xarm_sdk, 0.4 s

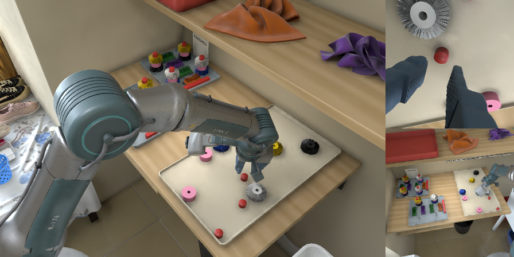R 626 -23 63, 17 26 -95, -75 66 5, 29. Base. Camera 155 -412 816, 43 57 -70, 79 -61 -1
arm.set_servo_cartesian([625.7, -22.7, 63.5, 177.1, 18.2, -132.5])
arm.set_gripper_position(271)
base.move(0.0, 0.0, 0.0)

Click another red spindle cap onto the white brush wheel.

arm.set_servo_cartesian([631.9, -16.8, 37.6, 177.1, 18.2, -132.5])
